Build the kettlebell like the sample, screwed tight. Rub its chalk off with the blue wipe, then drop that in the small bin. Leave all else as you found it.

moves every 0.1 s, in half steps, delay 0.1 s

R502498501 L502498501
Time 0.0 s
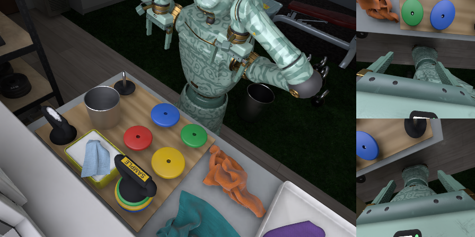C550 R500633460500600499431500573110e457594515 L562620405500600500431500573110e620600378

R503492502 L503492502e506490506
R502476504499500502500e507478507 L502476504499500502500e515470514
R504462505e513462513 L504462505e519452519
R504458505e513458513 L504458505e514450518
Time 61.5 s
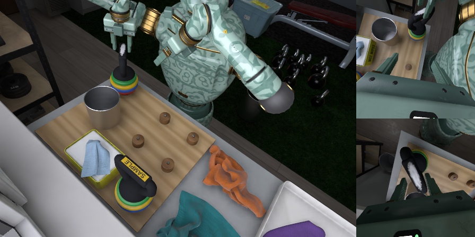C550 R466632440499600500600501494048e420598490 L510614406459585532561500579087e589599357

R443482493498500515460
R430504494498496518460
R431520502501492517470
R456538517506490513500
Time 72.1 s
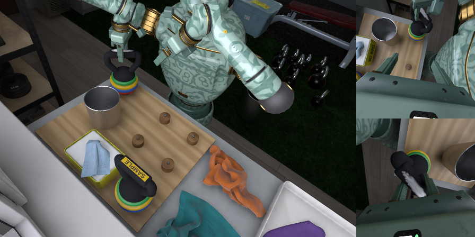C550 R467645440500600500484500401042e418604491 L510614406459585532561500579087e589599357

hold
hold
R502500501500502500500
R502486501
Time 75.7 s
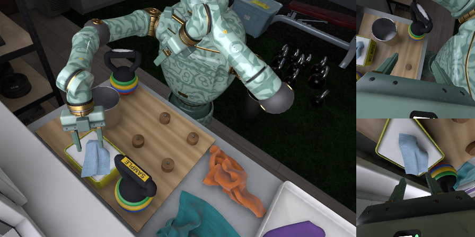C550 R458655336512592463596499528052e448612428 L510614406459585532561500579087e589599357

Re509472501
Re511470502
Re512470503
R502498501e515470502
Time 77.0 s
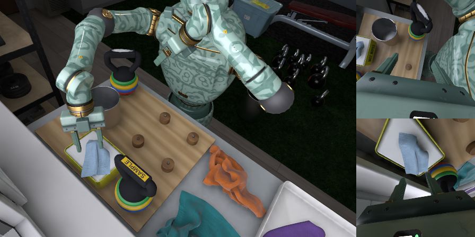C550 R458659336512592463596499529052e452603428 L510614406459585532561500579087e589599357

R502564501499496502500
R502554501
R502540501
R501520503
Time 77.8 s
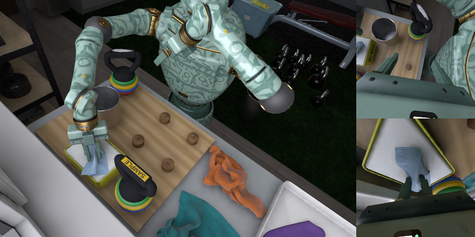C550 R458673336512592463595500531034e449609428 L510614406459585532561500579087e589599357

R499502502500500500490
R499502502501500498495
R501502503501500498490
R500502500500500500495
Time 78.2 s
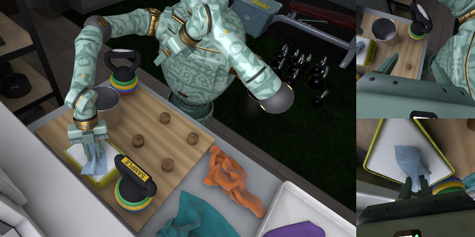C550 R458673336513592463595500531004e449609428 L510614406459585532561500579087e589599357

R500502500500500500494
R500502500500500500495
hold
R501502503
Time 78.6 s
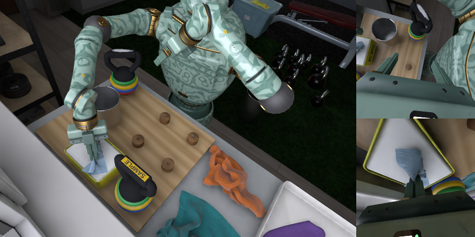C550 R458673336512592462595500531003e449609428 L510614406459585532561500579087e589599357

hold
hold
R502486501
R502468501
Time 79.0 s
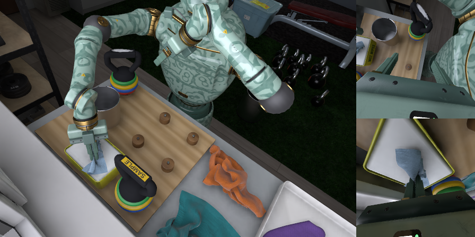C550 R458671336513592463595500531003e449608428 L510615406459585532561500579087e589599357

R502442501
R500424504
R500412514502496501500
R503408530504488500500
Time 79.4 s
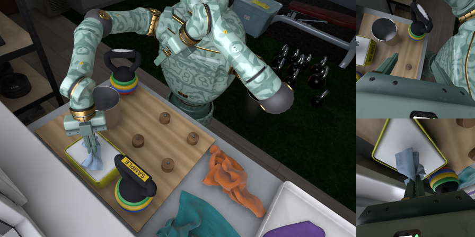C550 R458657338513592463595500532003e450601430 L510614406459585532561500579087e589599357

R502420558506476501500
R501434581508464503500
R501444597509458501500
R501450604511456502500e468454567
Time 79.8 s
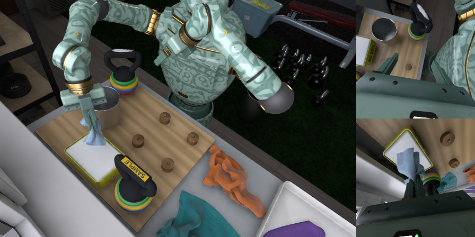C550 R459642353519594471585499553003e444591441 L510614406459585532561500579087e589599357

R499454608511454505500
R500454609511454505500
R500458609510454506500
R499460610510452506500e474482564
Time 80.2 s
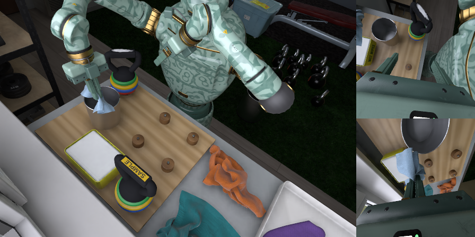C550 R459632376523596485562498578003e438582456 L510614406459585532561500579087e589599357

R498466612510452506500e470496564
R497472614509452508500e469502565
R496480616508450510500e467510564
R496484616508450510500e466518561
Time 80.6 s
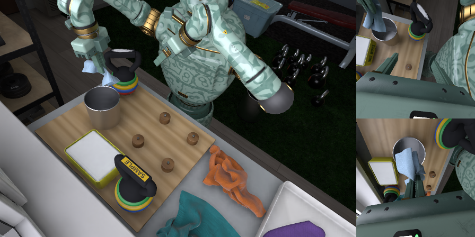C550 R458626400520598497530496595003e431583471 L510614406459585532561500579087e589599357

R496492616508450510500e465528560
R495498614507450511500e467532560
R495500614505450510500e471534562
R493504609505452510500e479528564
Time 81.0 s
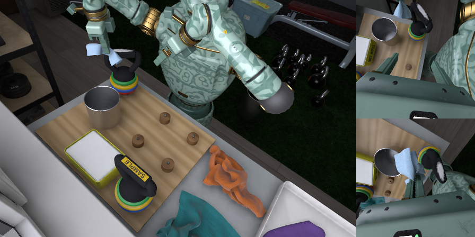C550 R457625425511599506494494600003e424589485 L510614406459585532561500579087e589599357

R496524582504464509500e482532548
R499542551501478506500e482538529
R498548522502490501500
R500542507503496499500
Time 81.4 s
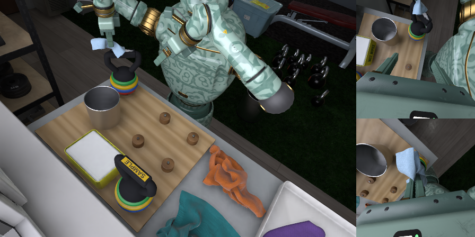C550 R456632437505600508476493597003e420597493 L510614406459585532561500579087e589599357

R502524501
R502506501
hold
hold
R503500502
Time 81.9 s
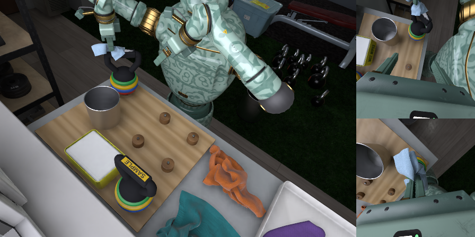C550 R456635437505599509475492597003e420598493 L510614406459585532561500579087e589599357

R522502507
R545504511
R565502517
R574502521
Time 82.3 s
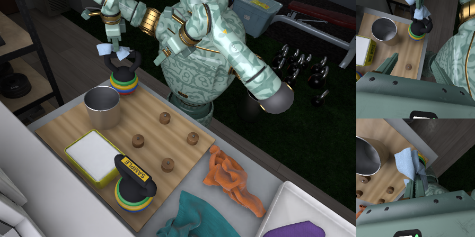C550 R465635439505599509475492597003e420597490 L510614406459585532561500579087e589599357

R570504520500500500500
R552504516
R510502504
R468502492
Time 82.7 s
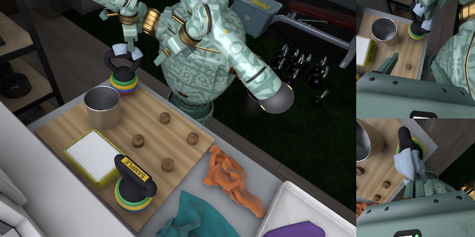C550 R474636442504599509475492597003e421595485 L510614406459585532561500579087e589599357

R437502484
R425504481
R431504483
R443504486
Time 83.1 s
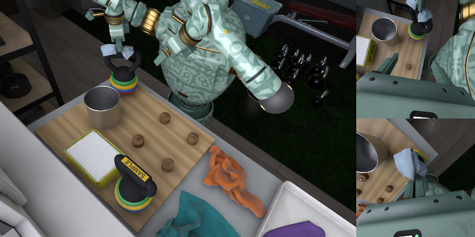C550 R461636438505599509475492597003e419599491 L510614406459585532561500579087e589599357

R465504492
hold
hold
hold
hold
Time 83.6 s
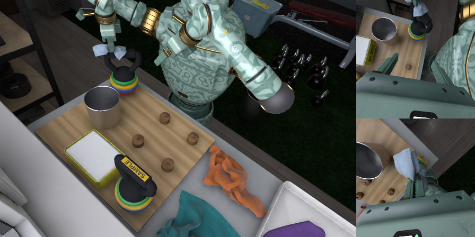C550 R457636438505599509475492597003e419599492 L510614406459585532561500579087e589599357

R497500498
R497480498
R497460493
R498452466497500501500
R497458437496500502500
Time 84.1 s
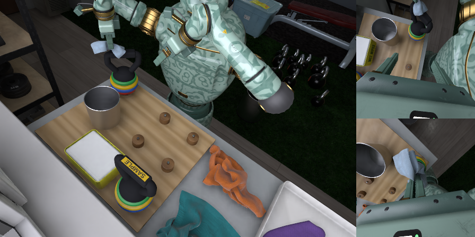C550 R456628432505600508475493597003e421595490 L510614407459585532561500579087e589599357

R493476413495500504500
R491492400492500505500
R493506399492500505500
R495514402492500505500
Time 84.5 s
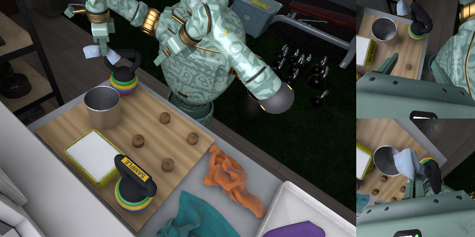C550 R454626414502600505476496597003e425590474 L510614406459585532561500579087e589599357

R493520409491500504500
R494524419
R494524437494500501500
R496520457
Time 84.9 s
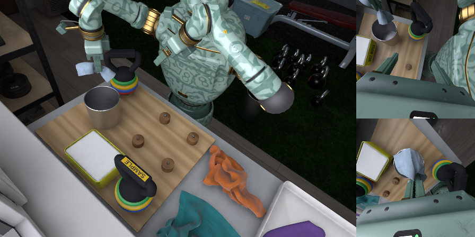C550 R453631396500600501476499597003e429591462 L510614406459585532561500579087e589599357

R498510480496500502500
hold
R500500500
hold
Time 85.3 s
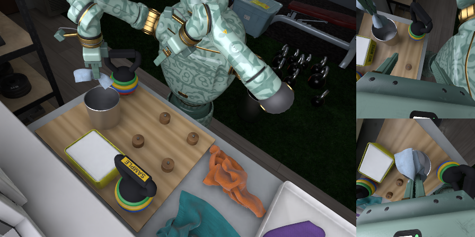C550 R453633393499600500476500597003e429592460 L510614406459585532561500579087e589599357

hold
hold
hold
R502524501
R502552501
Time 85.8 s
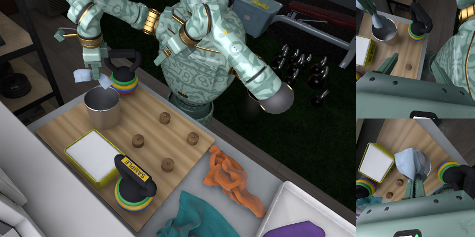C550 R453633393499600499476500597003e429593460 L510614406459585532561500579087e589599357

R500572500
R500582500
R500586500
R500586500
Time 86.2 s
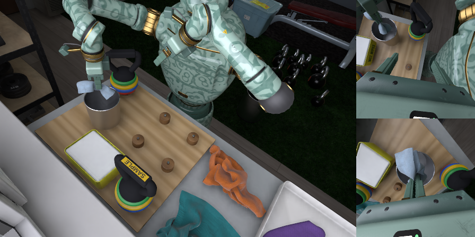C550 R453650393499600500475500597003e425603459 L510614406459585532561500579087e589599357

R500586500
R502582501
R500568500
R500550500
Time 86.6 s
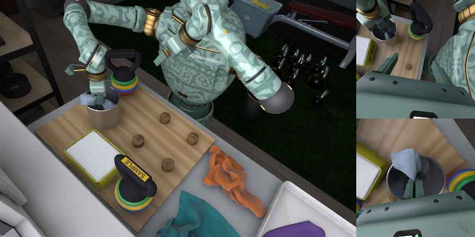C550 R453668393499600500475500597003e422613458 L510614406459585532561500579087e589599357

R499526502
hold
R502498501
hold
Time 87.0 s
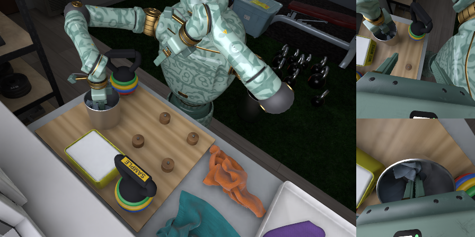C550 R453674393499600500476500597003e422615458 L510614406459585532561500579087e589599357

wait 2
R502494501500502500540
R502490501500502500540
R500474500500500500540
R499454502500500500517
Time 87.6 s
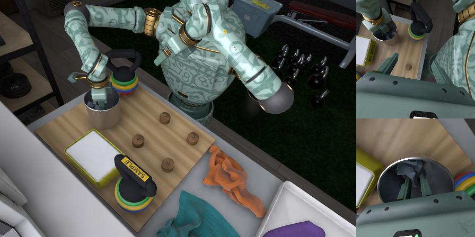C550 R453672393499600500476500597043e422613458 L510614406459585532561500579087e589599357

R501432503
R502416501
R502410501
R500408500
